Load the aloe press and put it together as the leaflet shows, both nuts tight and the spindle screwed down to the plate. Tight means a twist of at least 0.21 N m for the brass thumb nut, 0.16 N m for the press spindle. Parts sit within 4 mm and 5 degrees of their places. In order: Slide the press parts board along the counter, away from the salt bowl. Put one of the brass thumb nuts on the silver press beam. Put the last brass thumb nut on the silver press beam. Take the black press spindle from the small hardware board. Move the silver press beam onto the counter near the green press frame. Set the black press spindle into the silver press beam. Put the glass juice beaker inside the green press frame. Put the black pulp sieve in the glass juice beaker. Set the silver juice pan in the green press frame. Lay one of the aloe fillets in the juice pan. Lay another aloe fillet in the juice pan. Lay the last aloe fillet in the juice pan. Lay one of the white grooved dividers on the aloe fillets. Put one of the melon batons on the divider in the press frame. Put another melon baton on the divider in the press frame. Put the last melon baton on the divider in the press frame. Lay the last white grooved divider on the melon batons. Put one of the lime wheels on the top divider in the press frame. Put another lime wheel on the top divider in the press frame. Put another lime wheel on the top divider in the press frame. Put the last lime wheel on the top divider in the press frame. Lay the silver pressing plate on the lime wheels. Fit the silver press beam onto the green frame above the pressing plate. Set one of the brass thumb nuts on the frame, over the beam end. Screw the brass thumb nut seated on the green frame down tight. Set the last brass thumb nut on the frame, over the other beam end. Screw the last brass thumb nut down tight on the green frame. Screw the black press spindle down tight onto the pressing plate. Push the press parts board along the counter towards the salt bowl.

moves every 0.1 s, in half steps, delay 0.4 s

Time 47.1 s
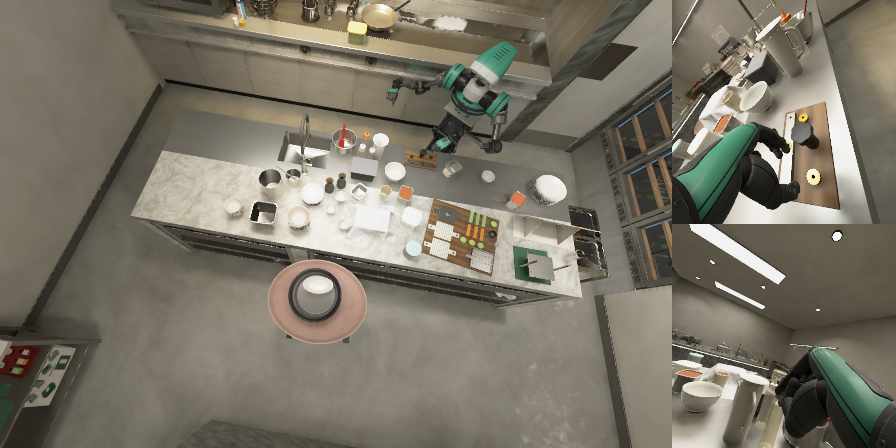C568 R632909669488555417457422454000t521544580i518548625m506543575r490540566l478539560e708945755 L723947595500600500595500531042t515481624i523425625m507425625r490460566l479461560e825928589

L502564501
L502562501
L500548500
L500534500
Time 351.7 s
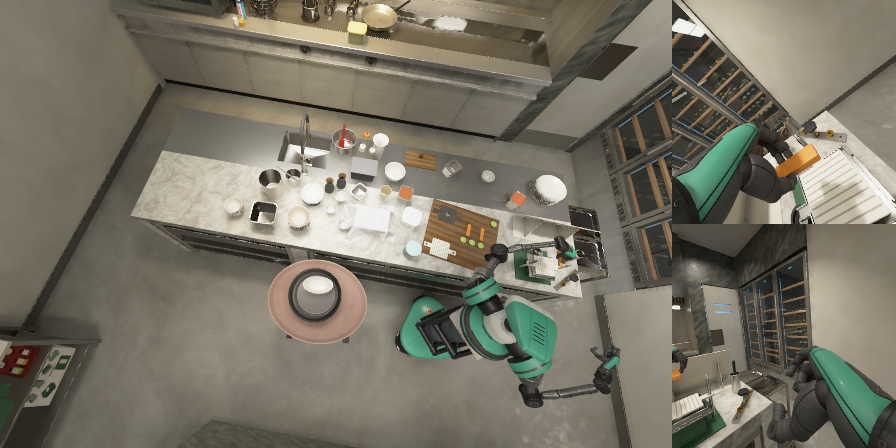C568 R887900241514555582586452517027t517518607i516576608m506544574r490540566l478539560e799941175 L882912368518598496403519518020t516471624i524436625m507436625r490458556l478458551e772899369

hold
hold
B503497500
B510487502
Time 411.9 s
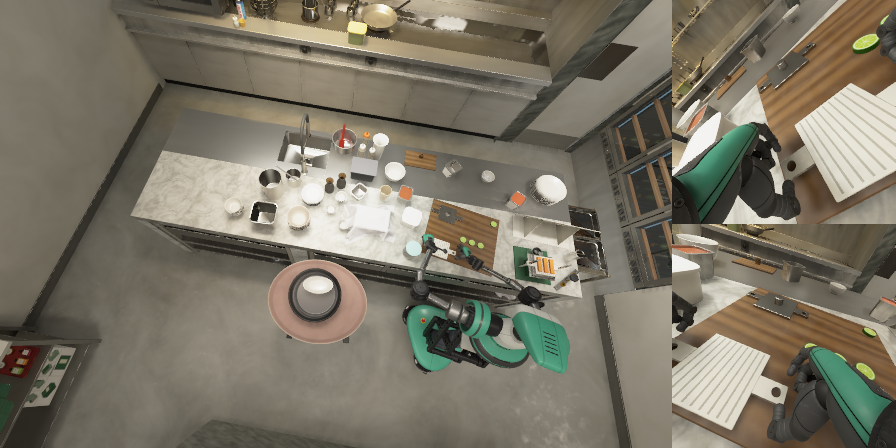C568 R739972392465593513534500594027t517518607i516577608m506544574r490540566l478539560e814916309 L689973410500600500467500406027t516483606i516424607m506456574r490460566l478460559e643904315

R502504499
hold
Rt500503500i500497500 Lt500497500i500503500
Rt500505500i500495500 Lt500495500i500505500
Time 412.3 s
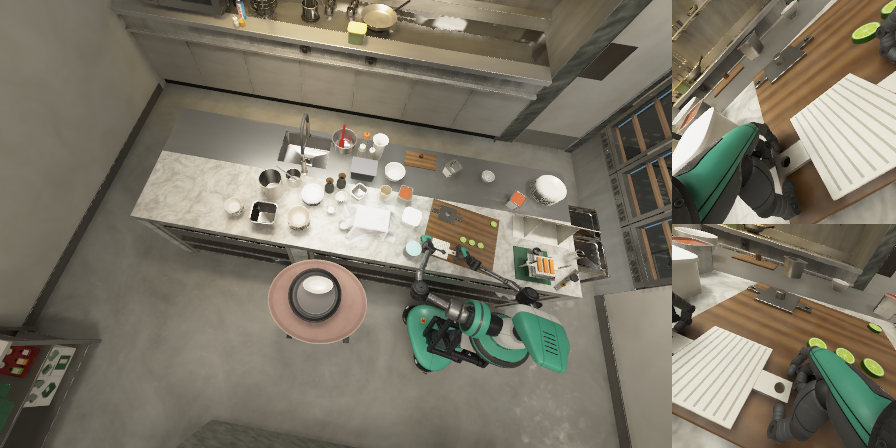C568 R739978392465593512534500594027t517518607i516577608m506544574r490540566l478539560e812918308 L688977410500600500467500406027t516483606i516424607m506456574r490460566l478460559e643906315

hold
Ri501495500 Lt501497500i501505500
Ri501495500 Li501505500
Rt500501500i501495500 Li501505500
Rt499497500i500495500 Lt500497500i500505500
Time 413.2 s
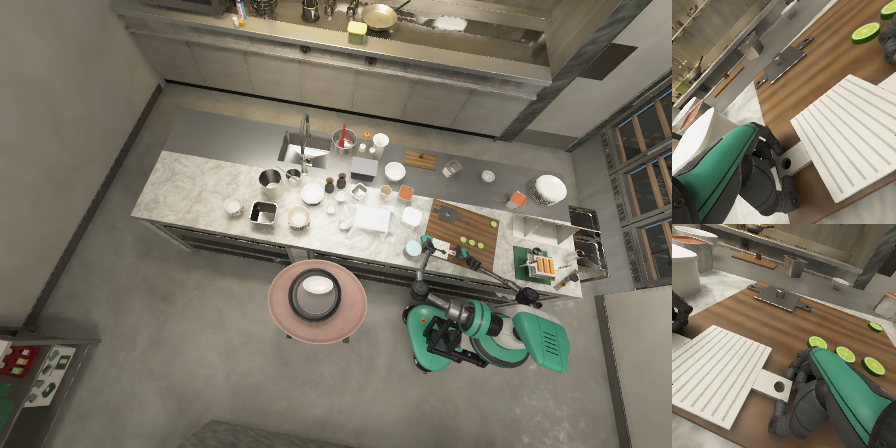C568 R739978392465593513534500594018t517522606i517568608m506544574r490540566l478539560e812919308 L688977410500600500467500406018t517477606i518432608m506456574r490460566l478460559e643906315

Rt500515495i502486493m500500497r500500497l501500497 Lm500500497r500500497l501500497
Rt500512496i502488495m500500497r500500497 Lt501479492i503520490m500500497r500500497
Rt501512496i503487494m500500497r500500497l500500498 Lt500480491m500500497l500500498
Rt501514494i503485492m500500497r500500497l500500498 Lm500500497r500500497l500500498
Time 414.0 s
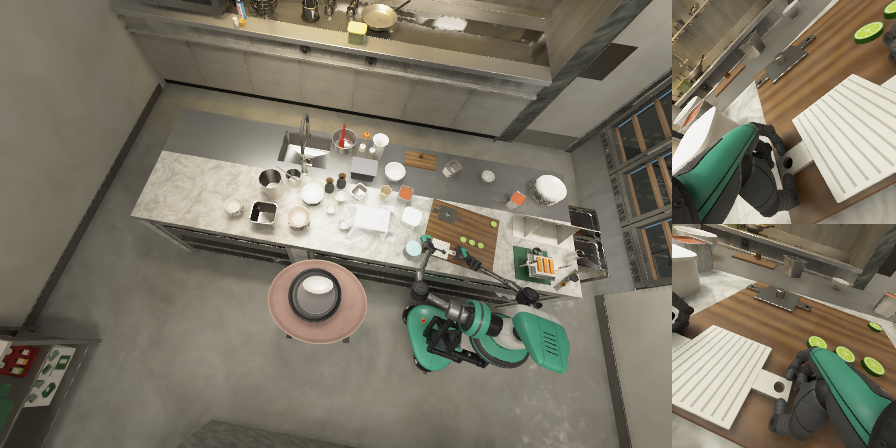C568 R739978392465593513534500594016t517524607i518567608m506544568r490540560l479539555e812919308 L688977410500600500468500405016t519475607i521433608m506456568r490460561l479460555e643906315

R498418501m500501498r500501499l500501499 L502420499
R497402499 L503406497500502500500i500520488m500499498r500499499l500499499
R497394499 L502396499
R498394501r499501499l500501499e510448513 L500396500
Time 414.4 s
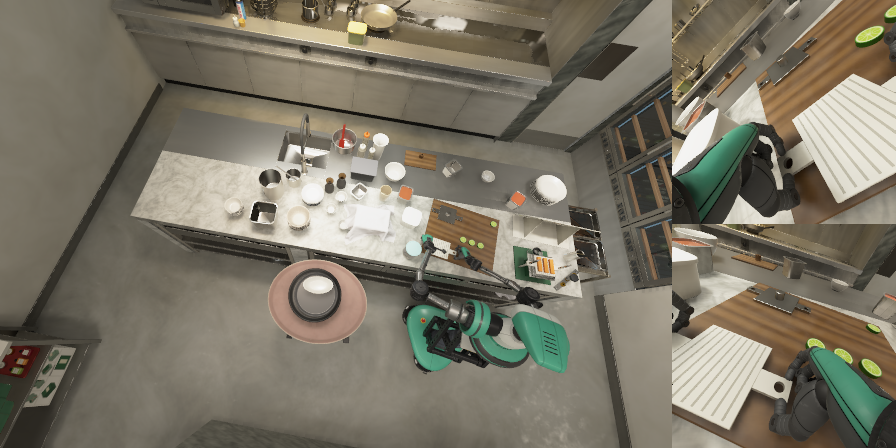C568 R739975392465593513534500594016t517524607i517567608m506544564r490541557l479540552e813918308 L688974410500600500468500405015t519475607i522433608m506456565r490459558l478459552e643905315

R501394502e512432515 L499394503t504480490i504520489r499499499
R500394500t501514494i503485493r500501499e511426513 L499394503499500498500
R500394500t501510496i502489495m500500499r500502499e505416513 L498396501498500494500
R499394498t501512495i502487494e505422507 L498394501497500493500
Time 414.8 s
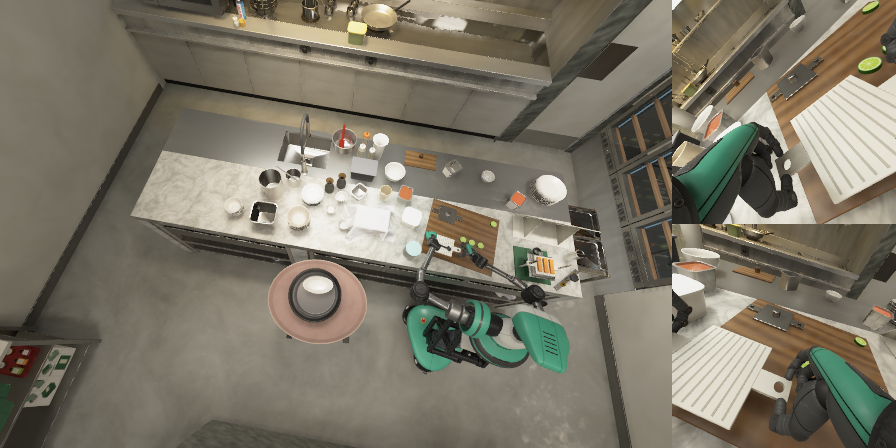C568 R739956392465593513534500594016t517525607i517567608m506545563r490541557l478541551e816911311 L689955410500600500467500406016t516475607i517433608m506455563r490458557l478458551e640899313

R500394500t500514494i502485492r500501500e498418505 L498394501496498491500
R500396500t501516493i503483491e497424499 L501394502496498491500
R500396500t501518492i503482490m500500501e494420496 L501398502496500491500e509502513
R510398498e502434493 L509398501497500493500e509494513
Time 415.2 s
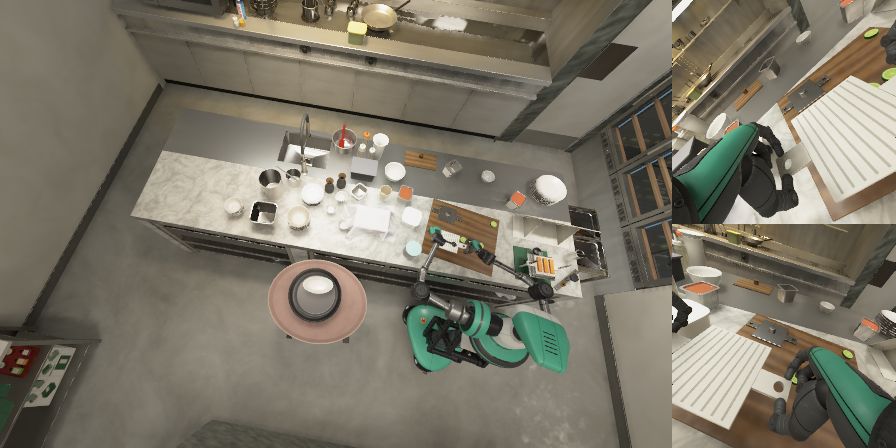C568 R739935393465593513534500594016t518525607i518567608m506545562r490543555l478542551e818897314 L688934410502600500467500406016t517475607i518433608m506455563r490458556l478458551e640895313

R526406496500498500500e514460492 L526408494497498493500e528508540
R556428495498496501500e541482490 L551426489495496493500e531514542
R583456494498492501500e571494483 L578458480495492491500
R602484493500492500500e589504476 L596482478497490493500
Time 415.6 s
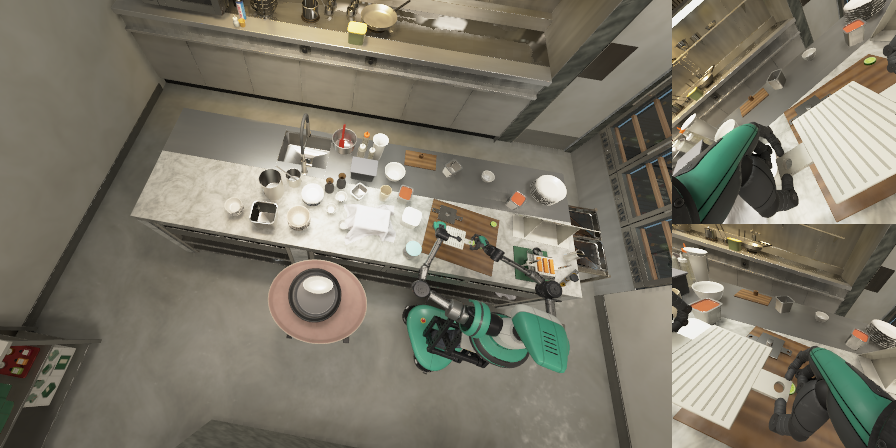C568 R739914392465593513534500594016t517525607i517567608m506545562r490544556l478542551e818881314 L688913410509600498467501406016t517475607i519433608m506455563r490457556l478458551e642894316

R608496490500492500500 L602494476499490492500
R605500489500492500500 L599498474498492490500
R603500488498492501500 L597500473496492491500
R601498489498492501500 L597500473496492491500
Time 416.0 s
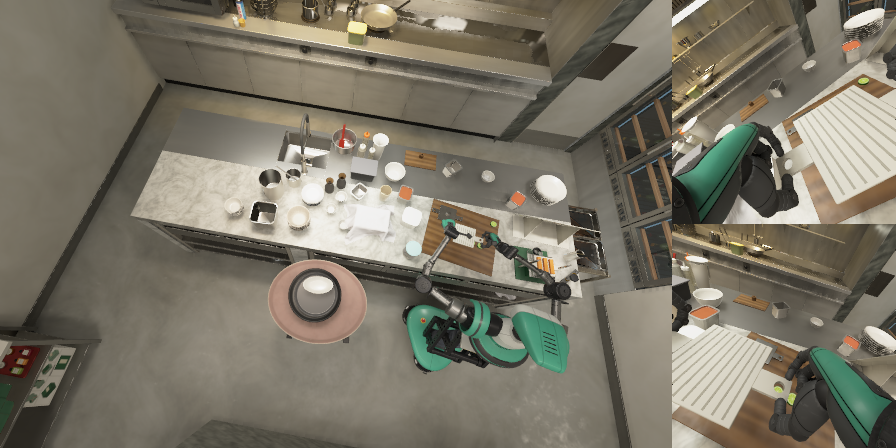C568 R750902391465593511530500595016t517525607i517567608m506545563r490544556l478542551e825875311 L700901407514599496470500405016t517475607i519433608m506455563r490457556l478458551e647895323

R603498490500492500500e571510457 L599498474498492490500
R604500492500490500500 L601498474498492490500
R603500490500490500500 L601498474498492490500
R603500490498492501500 L601500474498492490500
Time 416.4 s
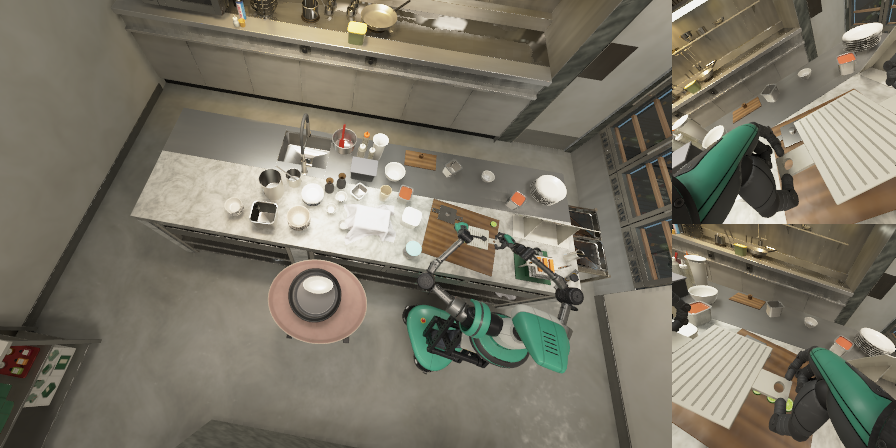C568 R772902389464593509525500597016t517525607i517567608m506545563r490544556l478542551e843878305 L720901402520598495476500403016t517475607i519433608m506455563r490457556l478458551e652898328

R601498489500492500500 L599500474498492490500
R602500491500492500500 L599498474499490492500
R602498491500492500500e537508458 L599498474499490492500
R602498491497492499500e532504460 L601498474501492491500
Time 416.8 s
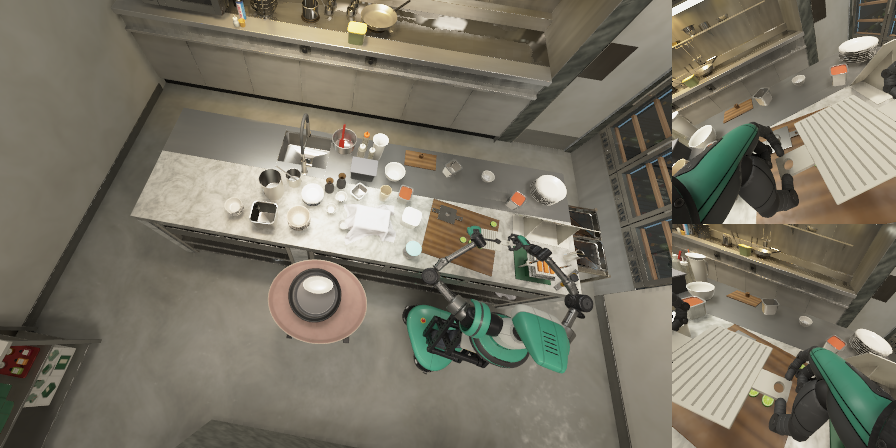C568 R793902387463593507519500598016t517525607i517567608m506545563r490544556l478542551e856881296 L740901397527596495481500402016t517475607i518433608m506455563r490457556l478458551e661901335

R602498491499492498500e527506464 L601500474500492489500e566500526
R601498489500492500500e524510467 L601500472499492492500
R599498490500492500500e520508469 L601498472500492496500
R597498490500492500500e515506477 L599498473499492498500
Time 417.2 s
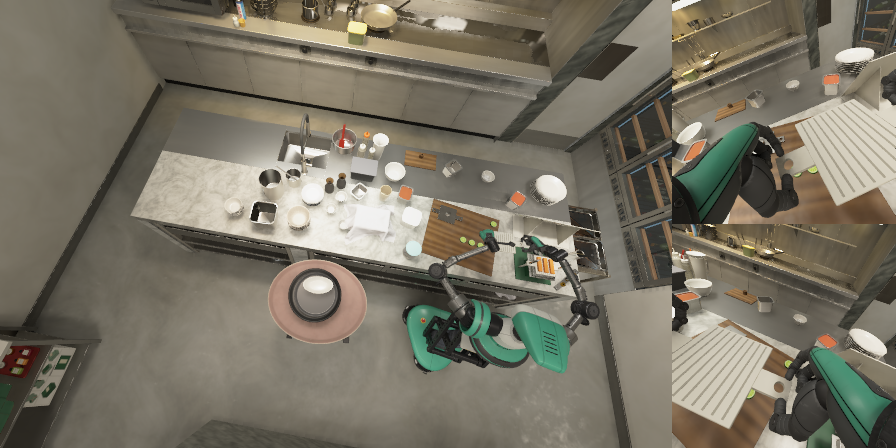C568 R813902386463593505513500599016t517525607i517567608m506545563r490544556l478542551e865884287 L760901392533594496488500401016t517475607i518433608m506455563r490457556l478458551e673903342

R593500492500492500500e511504483 L596498476500492500500
R579500493500492500500 L582500479500494500500
R560500494 L563498484502496499500
R533500496 L537500490502496499500
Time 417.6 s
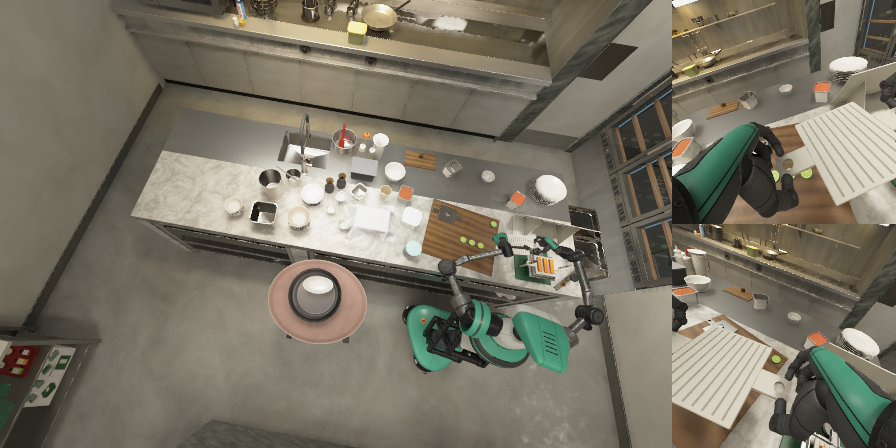C568 R834902384463593503508500600016t517525607i517567608m506545563r490544556l478542551e870886281 L781901387537593498493500400016t517475607i518433608m506455563r490457556l478458551e688902348

R510498498
L501498497
Lt504480490r500499500
hold
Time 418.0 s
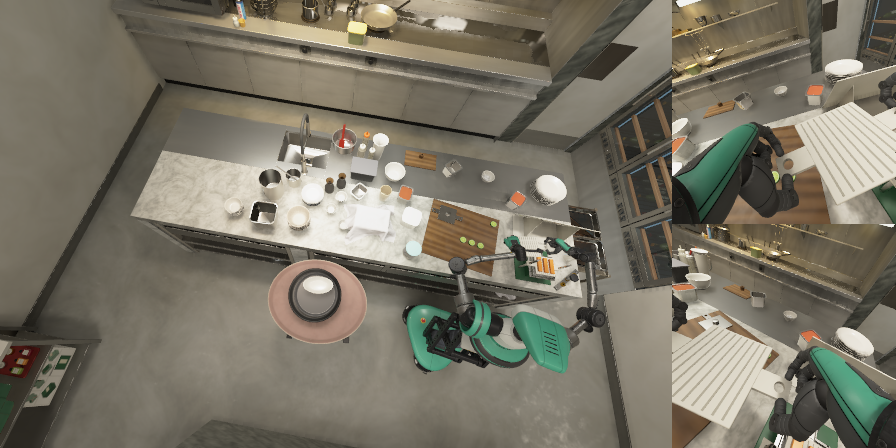C568 R849902382463593501503500600016t517525607i517567608m506545563r490544556l478542551e872887278 L796901384537593499497500400016t517475607i518433609m506455563r490457556l478458551e703900350

B500499500
B500493496
B501481489
R501500497 B502468480
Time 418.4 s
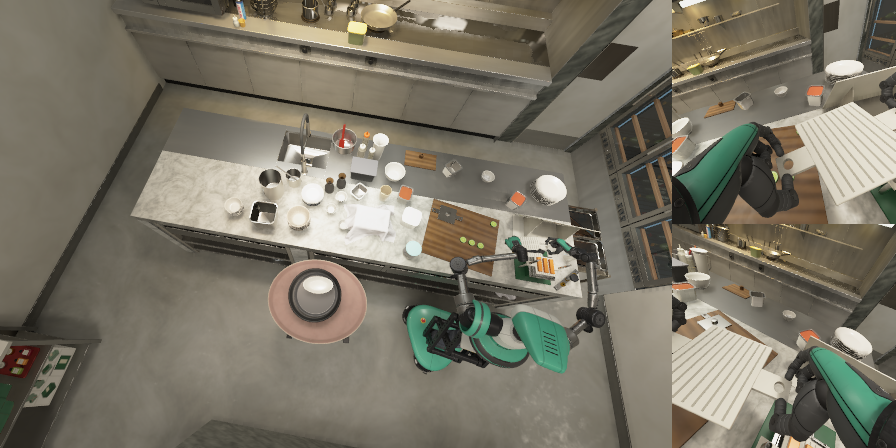C568 R850902382463593501503500600016t517525607i517567608m506545563r490544556l478542551e872887278 L797901383537593500498500400016t517475607i518433609m506455563r490457556l478458551e705899350

B502457474
B502450469
B502447468
R499498498500498500500 B502450469
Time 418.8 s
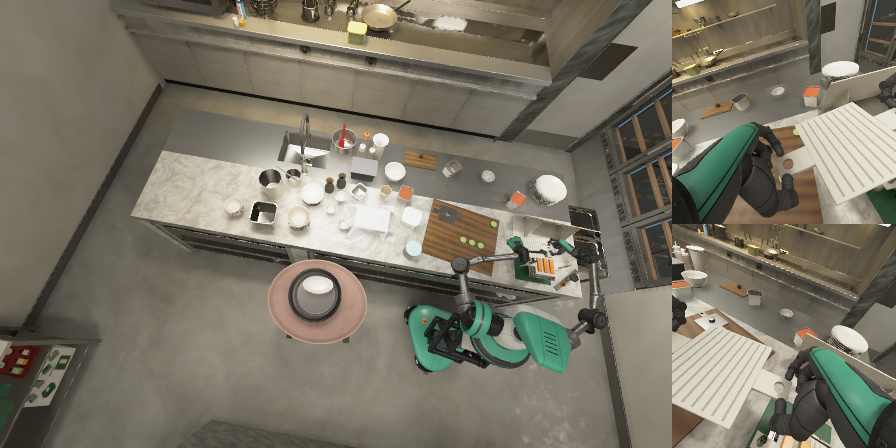C568 R855901379464593502505500600016t517525607i517567608m506545563r490544556l478542551e875887275 L802901382538593499496500400016t517475607i518433609m506455563r490457556l478458551e709900349

R489498501 B501457473
B501467479
B501480487
hold
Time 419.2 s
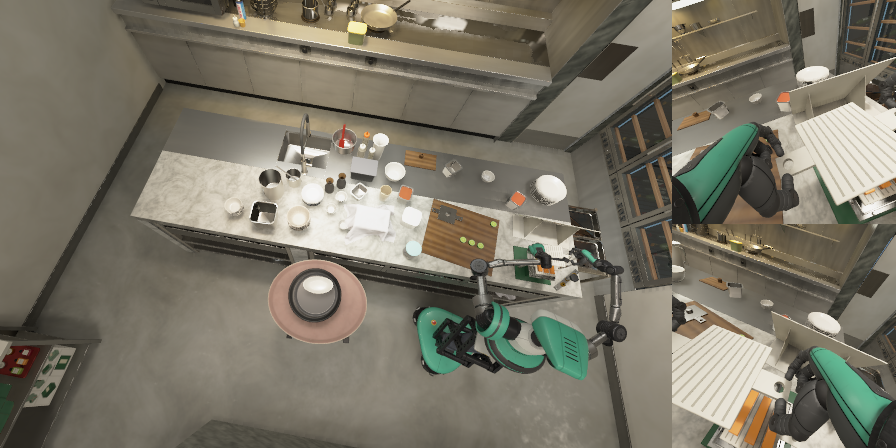C568 R883902366463593505513500599016t517525607i517567608m506545563r490544556l478542551e895887260 L830901372537593496488501401016t517475607i518433609m506455563r490457556l478458551e735900347

hold
hold
hold
hold
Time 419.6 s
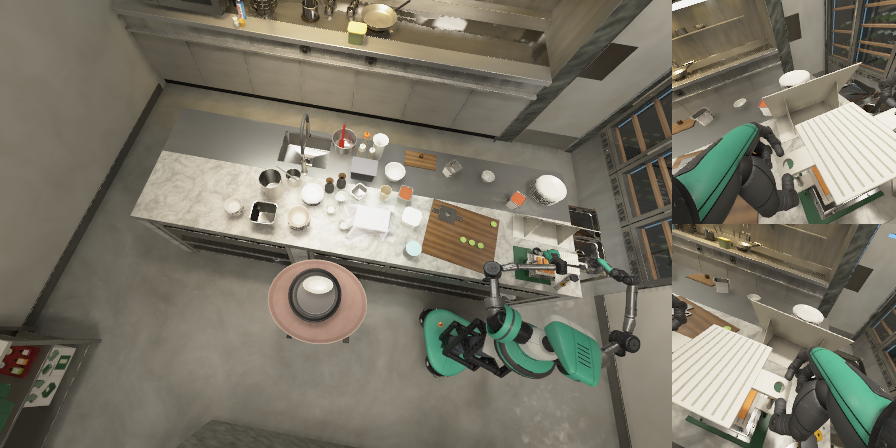C568 R904902353463593507518500598016t517525607i517567608m506545563r490544556l478542551e908887248 L851901362536593494482501402016t518475607i518433609m506455563r490457556l478458551e753899344

hold
R510502517500498500500 L509502516500498500500
R510508538 L509510532
R507530540500498500500 L507532535500496500500
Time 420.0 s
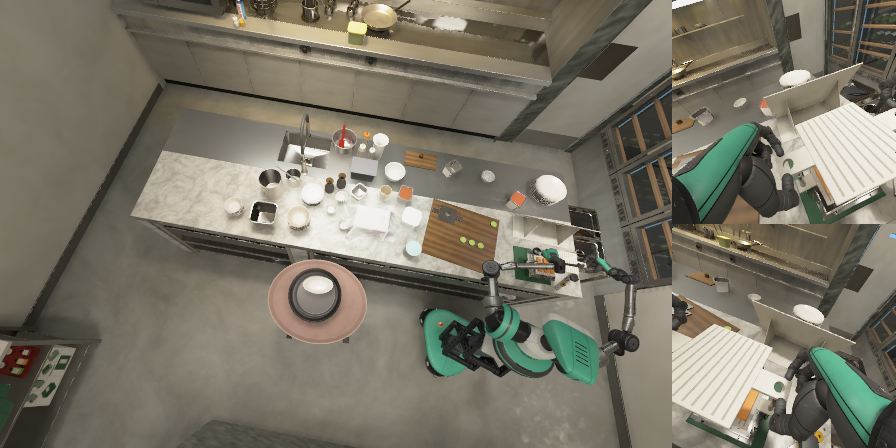C568 R902902354464593507518500598016t517525607i517567608m506545563r490544556l478542551e908887247 L849901364537593494482500402016t518475607i518433609m506455563r490457556l478458551e754899344

R505556525500498500500 L503554521
R503570510 L504568507
R502570499 L503570498
R501558497t501518491i503482491 L500560496
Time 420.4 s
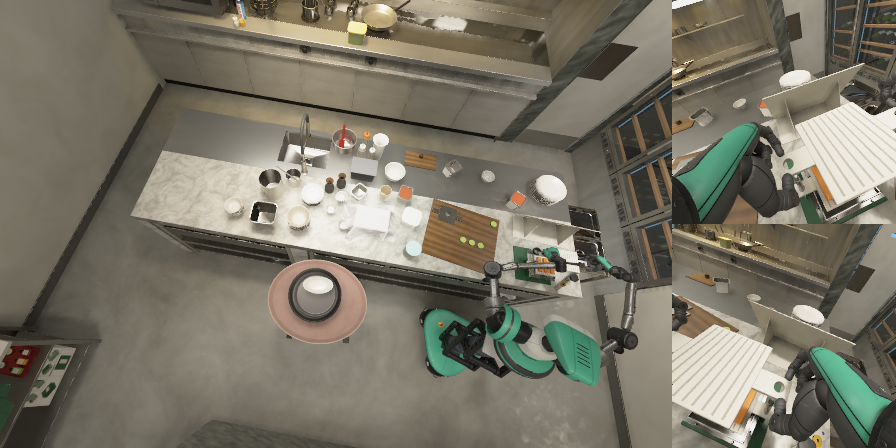C568 R904903358463593506517500599016t517525607i517567608m506545563r490544556l478542551e906886251 L852902367537593494483500401016t518475607i519433609m506455563r490457556l478458551e755899344

R499546498 L498546497
R497526499 L497524499
L498510501
hold
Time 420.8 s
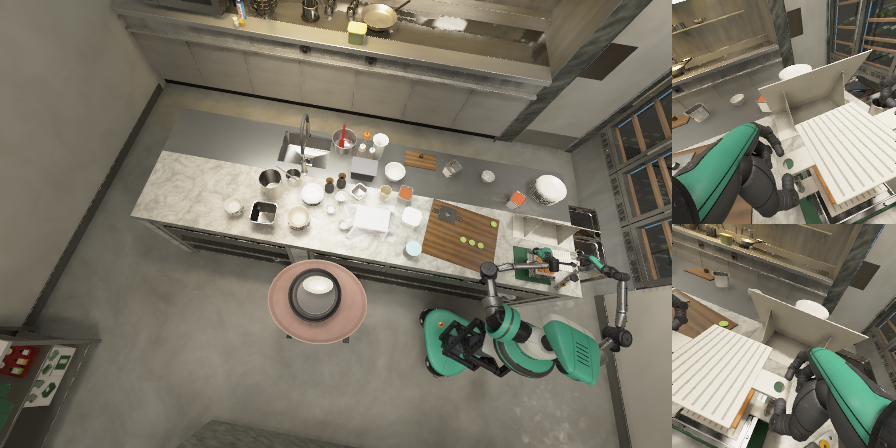C568 R905917360463593506516500599016t517525607i517567608m506545563r490544556l478542551e906892253 L852915369537593494484501401016t518475607i519433609m506455563r490457556l478458551e753906343

hold
hold
R500498500 L500498500
hold
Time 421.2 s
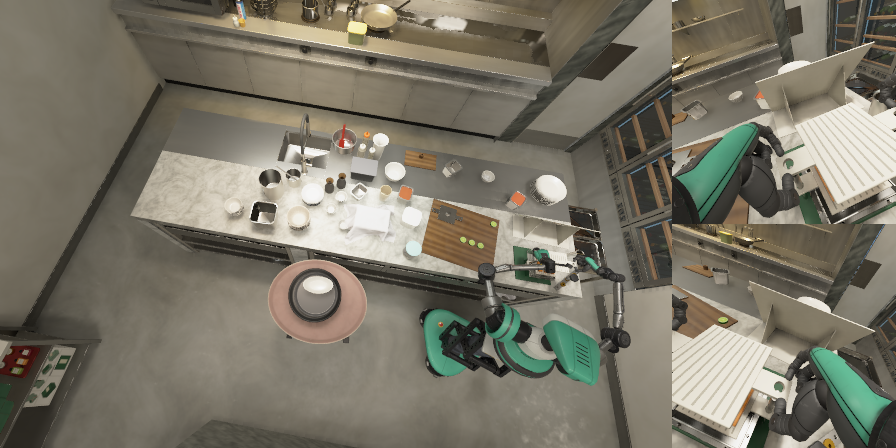C568 R904922360463593506516500599016t517525607i517567608m506545563r490544556l478542551e906895251 L852920369537593495484501401016t518475607i518433609m506455563r490457556l478458551e751909343

L501496502
hold
hold
hold
R499508498 L500510500
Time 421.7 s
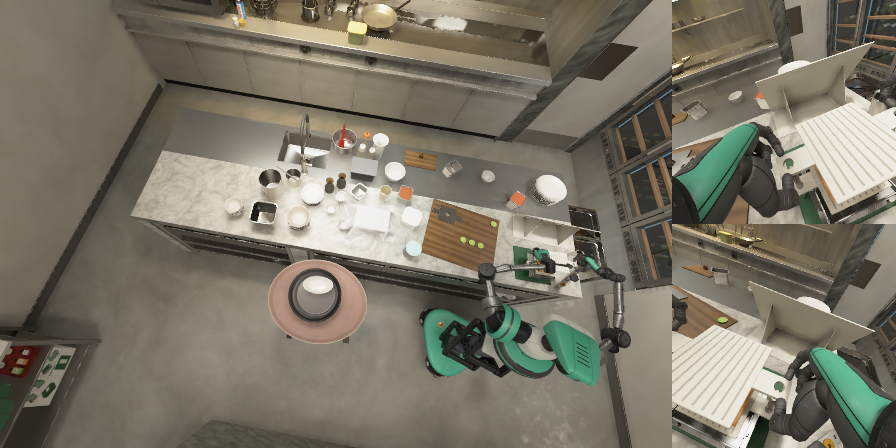C568 R905921360463593506516500599016t517525607i517567608m506545563r490544556l478542551e906895252 L852920369537593495484501401016t518475607i518433609m506455563r490457556l478458551e751909342

R499518498 L500520500
R499526498 L500526500t503480491i503521487e493506500
R500526500e501504495 L500526500
R500524500 L498524501
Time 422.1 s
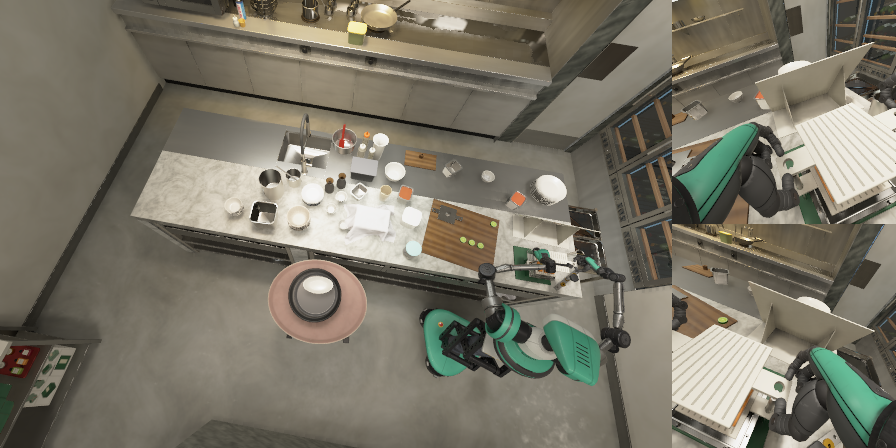C568 R905921360463593506516500599016t517525607i517567608m506545563r490544556l478542551e906895252 L852920369537593495484501401016t518475607i518433609m506455563r490457556l478458551e751909343

R499520498 L500522500
R499512498 L500512500
hold
R500498500
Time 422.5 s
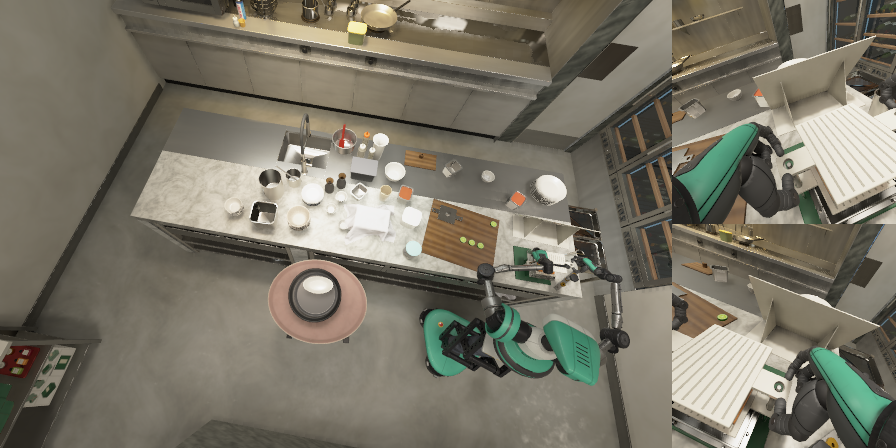C568 R905927360463593506516500599016t517525607i517567608m506545563r490544556l478542551e906896251 L852925369537593494484500401016t518475607i518433609m506455563r490457556l478458551e750910342

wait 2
R499500498 L500500500
R499504498 L500502500
R499510498 L500506500
R500512500 L500508500
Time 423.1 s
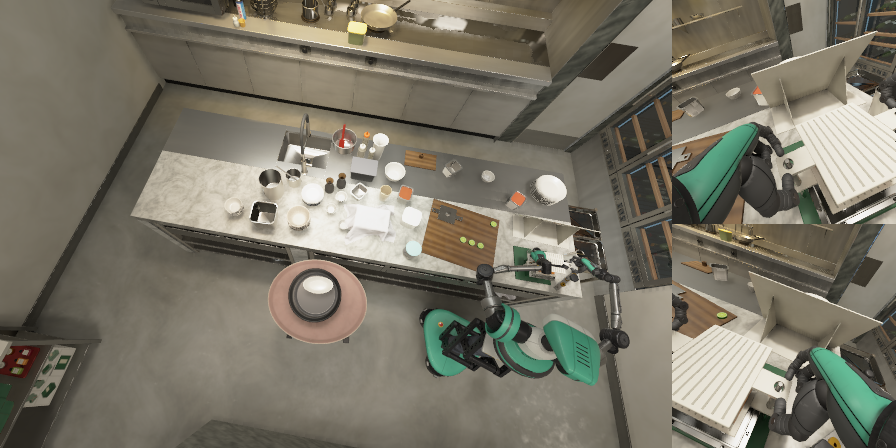C568 R905929360463593506516500599016t517525607i517567608m506545563r490544556l478542551e906897251 L852928369537593494484501401016t518475607i518433609m506455563r490457556l478458551e749912342

R500508500 L500508500
R500504500 L500508500
hold
L499502498
R499498498
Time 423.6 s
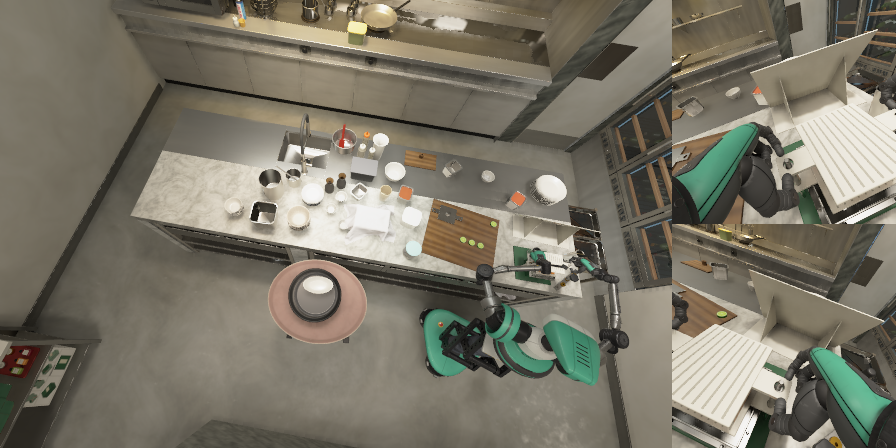C568 R905931360463593506516500599016t517525607i517567608m506545563r490544556l478542551e906898250 L852929369537593494484500401016t518475607i518433609m506455563r490457556l478458551e749912342

hold
hold
R500514500 L500514500
R500528500 L500528500
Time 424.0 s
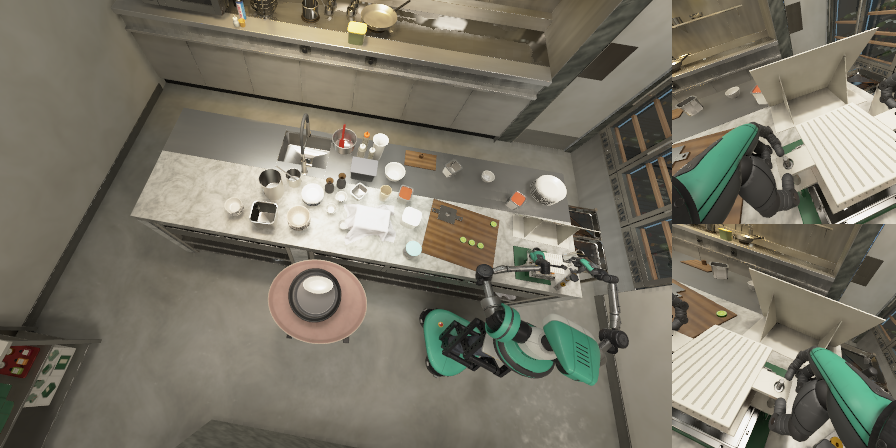C568 R905931360463593506516500599016t517525607i517567608m506545563r490544556l478542551e906898250 L852930369537593494484501401016t518475607i518433609m506455563r490457556l478458551e749913342

R499542498 L500542500
R499542498 L500544500
R499542498 L499540498
R500534500 L497534499
R500526500 L497526499
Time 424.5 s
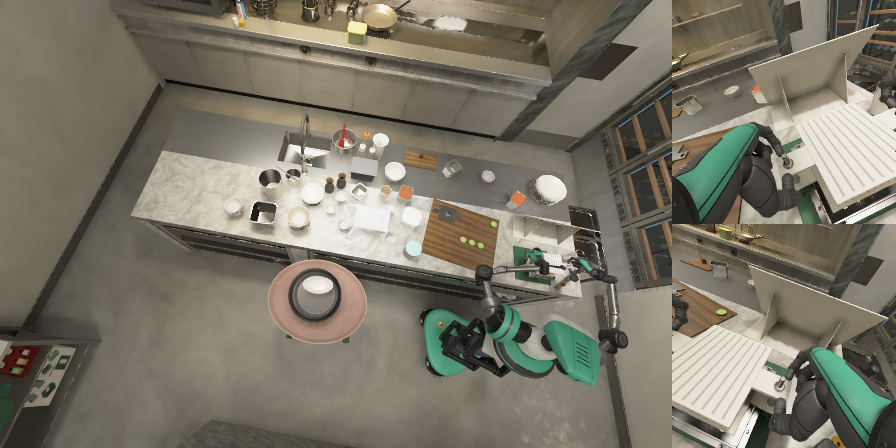C568 R905934360463593506516500599016t517525607i517567608m506545563r490544556l478542551e906899250 L852933369537593494484500401016t518475607i518433609m506455563r490457556l478458551e749914341

R500518500t501514493i503486493 L498522501t503485494i502516491
R499510498t500505498i501495498 Lt501495498i501506497
Rt500499500i500501500 L500502500t500501500i500499500
Rt499498500 Lt500502500
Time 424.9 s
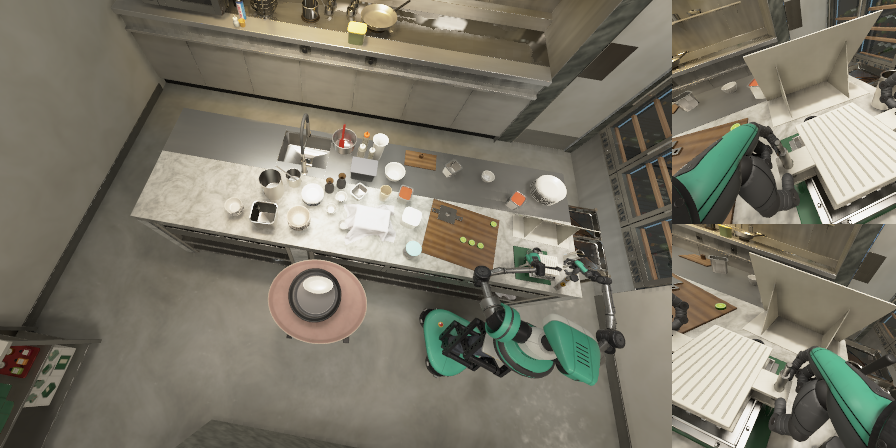C568 R905942360463593506516500599016t517525607i517567608m506545563r490544556l478542551e906902250 L852941369537593494484501401016t518475607i518433609m506455563r490457556l478458551e747918340

R500500500t500497500i500502500 Lt499503500i499498500
Rt500497500i500502500 Lt499503500i499497500
Rt499495500i499506500m500499502r500499501l500499501 Lt499505500i499493500m500500502r500501501l500501501
Ri499506500m500499505r500499502l501497503 Li499493499m500501506r500500503l500500503
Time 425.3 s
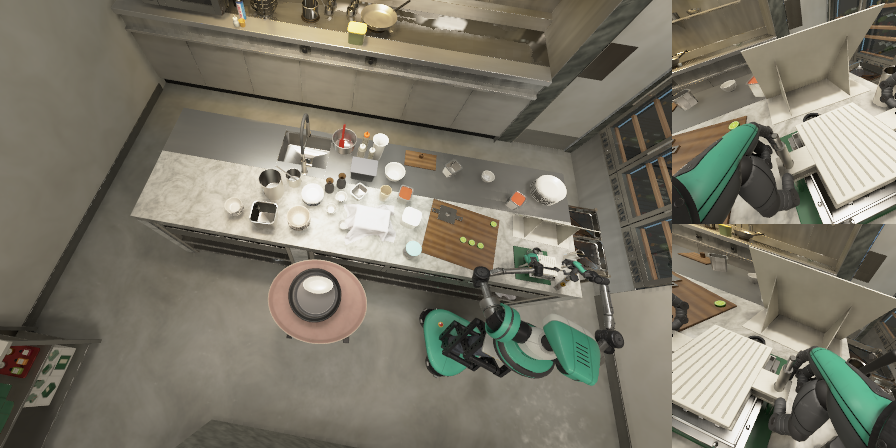C568 R905945360463593506516500599016t518525607i517568608m506545563r490544556l478542551e905904250 L852944369537593495484501401016t518475607i519433609m506455563r490457556l478458551e747919339

Ri499504499m500498507r500499505l500499504 Lt499503500r500502506l500501504
Rm500499507r500497505l500499503 Li499499499m500500506r500501503
Rm500500506r500498506l501499505 Lm500500506r500503504l501502505
Rr500499505 Lr500501505l501502503
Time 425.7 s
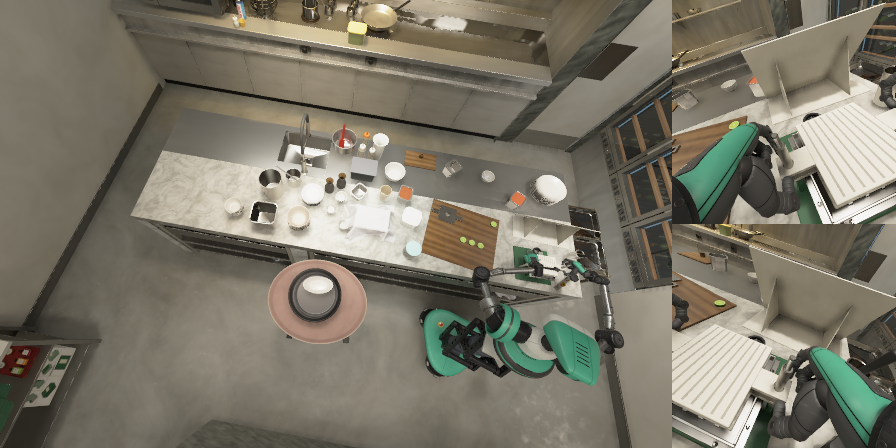C568 R905945360463593506516500599022t517520607i517572608m506545563r490543556l478542551e905904250 L852944369537593495484501401022t517479607i518429609m506455563r490457556l478458551e747919339

Rl501500504 Lm500500503l501501503
Rr500500502l500500502 Lr500500502
Lr500500501
Rm500500501 Ll500500501
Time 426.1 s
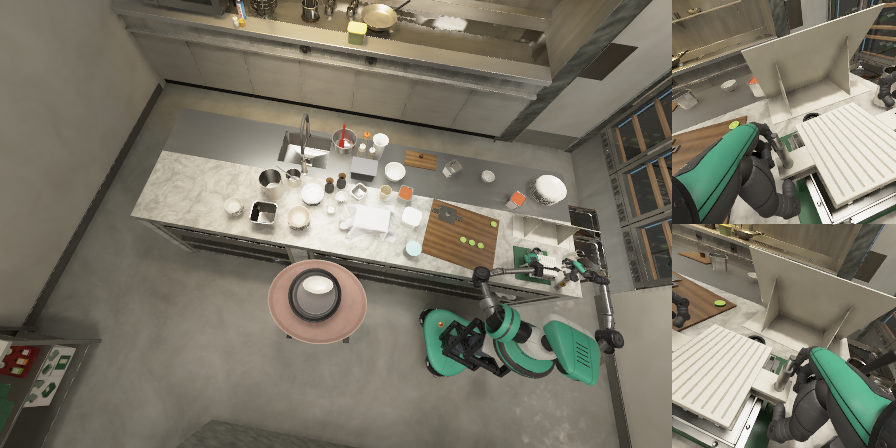C568 R905945360463593506516500599026t516518607i516575608m506543571r490541561l478540555e905904250 L852944369537593495484501401027t516482607i517424608m506456570r490459561l478460555e747919339

R502492499 L496492500
R508478498 L491480501e492486507
R514458496 L486460504
R519440496 L481442504
R521424497e503466505 L479428503
